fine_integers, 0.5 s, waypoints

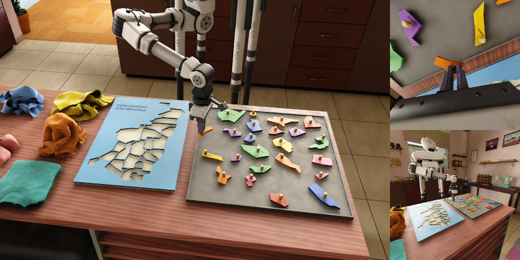R 648 198 848, 0 0 -100, 100 7 0, 9. Base. Camera 1524 566 1631, -70 -32 -64, -41 91 1
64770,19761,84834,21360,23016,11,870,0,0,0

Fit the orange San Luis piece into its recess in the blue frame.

72691,8192,85259,12807,28602,-43,0,-9,-9,0
